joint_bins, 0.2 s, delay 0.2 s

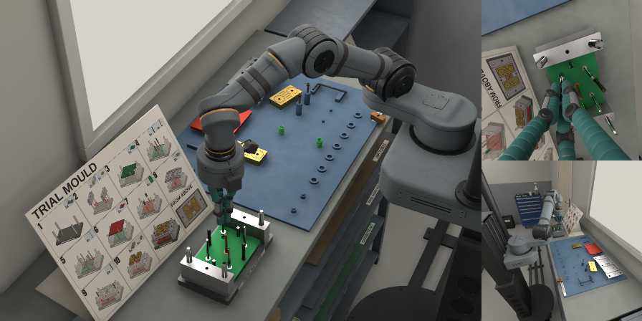R joints 7 -69 49 64 -22 79 -73, 439 391 103, 0 -1 -100, -92 -38 0, 4. Torso joints 782. Base. Camera -127 1411 1331, 34 -66 -67, -89 -45 -1

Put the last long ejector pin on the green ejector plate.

129 128 128 128 128 127 128 0 128 128 128 128
